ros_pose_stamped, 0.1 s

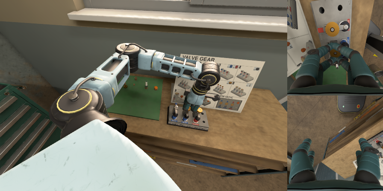R 376 -263 304, 0 0 -100, 0 100 0, 112, tips 19 -66 131, 19 66 131, -19 66 131, -19 -66 131. L 467 146 108, 0 1 -100, -84 -55 0, 0, tips 20 0 128, 19 -8 132, -19 -1 129, -19 7 131. Base. Head 51 50. Camera 103 59 566, 40 50 -77, 78 -63 0
right_pose: {position: {x: 0.3762, y: -0.2630, z: 0.3043}, orientation: {x: 0.000, y: -1.000, z: -0.001, w: 0.001}}
right_gripper: {position: 0.1117}
right_thumb: {thumb_x: 0.0186, thumb_y: -0.0658, thumb_z: 0.1312}
right_index: {index_x: 0.0186, index_y: 0.0657, index_z: 0.1312}
right_middle: {middle_x: -0.0186, middle_y: 0.0657, middle_z: 0.1312}
right_ring: {ring_x: -0.0186, ring_y: -0.0657, ring_z: 0.1312}
left_pose: {position: {x: 0.4675, y: 0.1460, z: 0.1083}, orientation: {x: -0.880, y: 0.475, z: 0.002, w: 0.003}}
left_gripper: {position: 0.0000}
left_thumb: {thumb_x: 0.0198, thumb_y: -0.0004, thumb_z: 0.1285}
left_index: {index_x: 0.0186, index_y: -0.0076, index_z: 0.1322}
left_middle: {middle_x: -0.0186, middle_y: -0.0011, middle_z: 0.1286}
left_ring: {ring_x: -0.0186, ring_y: 0.0070, ring_z: 0.1314}
base: {forward: 0.0000, left: 0.0000, turn_left: 0.000}
head: {pan: 0.889, tilt: 0.875}

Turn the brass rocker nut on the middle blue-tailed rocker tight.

right_pose: {position: {x: 0.3760, y: -0.2630, z: 0.3043}, orientation: {x: 0.000, y: -1.000, z: -0.001, w: 0.001}}
left_pose: {position: {x: 0.4665, y: 0.1462, z: 0.1087}, orientation: {x: -0.771, y: 0.636, z: 0.002, w: 0.003}}
left_thumb: {thumb_x: 0.0188, thumb_y: -0.0023, thumb_z: 0.1274}
left_index: {index_x: 0.0186, index_y: 0.0068, index_z: 0.1254}
left_middle: {middle_x: -0.0186, middle_y: 0.0053, middle_z: 0.1252}
left_ring: {ring_x: -0.0186, ring_y: -0.0058, ring_z: 0.1253}
base: {forward: 0.0000, left: -0.0001, turn_left: 0.000}
